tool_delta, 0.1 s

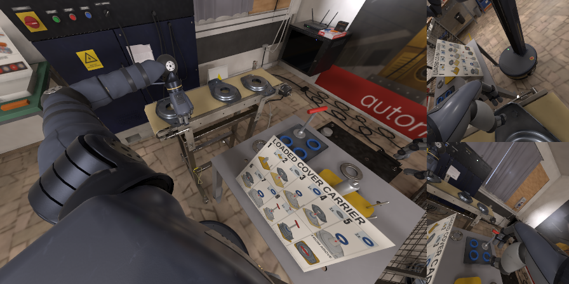R 463 306 161, -5 93 37, -11 -37 92, 22, tips 15 28 125, 24 65 125, 7 65 125, -10 40 66, -22 39 60. L -150 471 471, -15 97 22, -53 -26 81, 24, tips 15 -27 124, 23 -67 125, 6 -67 125, -10 -40 66, -21 -39 59. Base. Head 38 54. Camera 1399, 0 81 59, 100 0 0

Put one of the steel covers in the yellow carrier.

R500500500500500500499t500500500i500500500m500500500r500500500l500500500 L500496515500500500499t500500500i500500500m500500500r500500500l501500500
